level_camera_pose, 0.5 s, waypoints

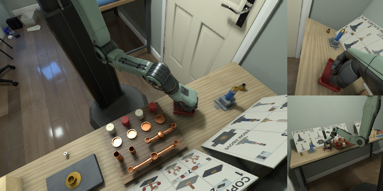R 151 657 370, 0 100 0, 98 0 -20, 17, tips 18 37 148, 32 75 150, 7 71 149, -13 50 72. Base. Camera 689, -5 83 55, 100 6 0
R538664342500600500598500480017t500500500i500500500m500500500r500500500 B500500500

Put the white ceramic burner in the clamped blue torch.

R534638341499600500597501474031t501494501i499507500m501510501r500499507
